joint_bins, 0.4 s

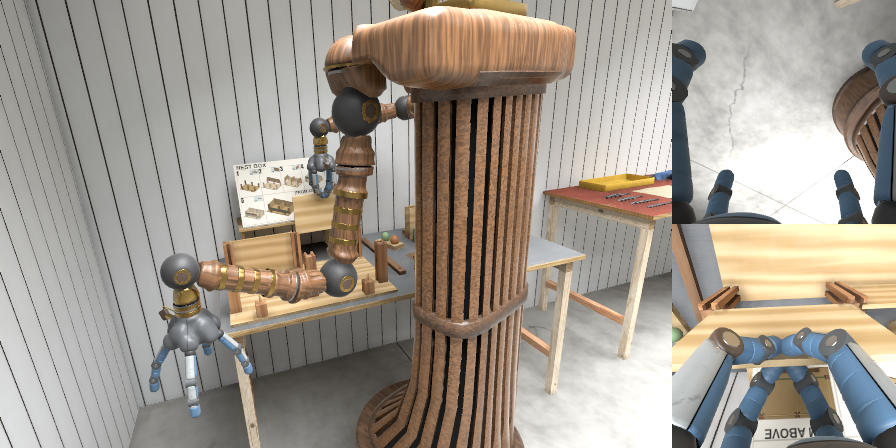R joints 28 90 -98 106 87 -82 56, 628 -20 330, 2 1 -100, 93 37 2, 8, tips 0 -14 176, 12 -3 175, -2 14 177, -13 3 176. L joints 85 6 -4 108 1 -114 73, 160 721 78, 0 0 -100, 89 -45 0, 195, tips 0 110 179, 110 0 179, 0 -110 179, -110 0 179. Torso joints 455. Base. Camera -666 903 683, 76 -58 -30, -62 -78 -7

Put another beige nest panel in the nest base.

128 126 126 127 126 129 128 0 128 128 128 128 128 128 128 128 128 128 128 128 128 128 128 128 128 128 128 255 128 128 128 128 128 128 128 128 128 128 128 128 128 128 128 128
